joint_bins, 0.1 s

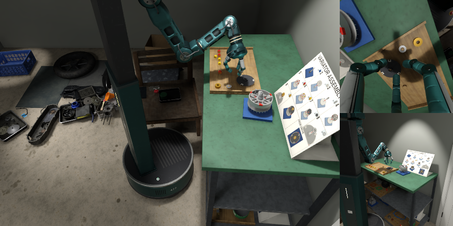R joints 19 18 109 -42 -105 -125, 438 -202 129, 5 -5 -100, 4 100 -5, 40, tips 0 -33 152, 22 13 153, -23 13 153. Torso joints 763. Base. Camera -290 -1075 964, 25 65 -72, 91 -42 -6

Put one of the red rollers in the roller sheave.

115 122 132 123 124 136 51 128 127 128 126 127 128 130 126 128 128 128 128 128
